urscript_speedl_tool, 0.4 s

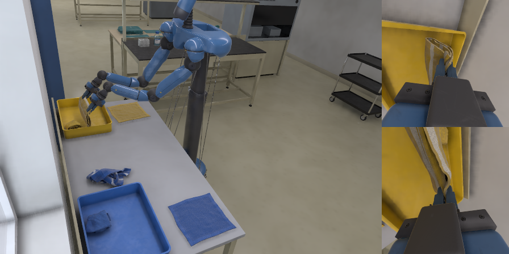R -704 1050 1920, -57 76 -29, -68 -64 -34, 10. L -613 1051 1740, -58 77 -28, -69 -64 -34, 8. Base. Camera 2045, 6 54 84, 99 -11 0

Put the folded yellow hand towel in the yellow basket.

speedl(in_tool([0.001, -0.023, 0.027, 0.00, 0.00, 0.00]), a=5) # right
rq_move(236) # right
speedl(in_tool([0.000, -0.024, 0.028, 0.00, 0.00, 0.00]), a=5) # left
rq_move(238) # left
set_base([0.000, 0.000, 0.000])
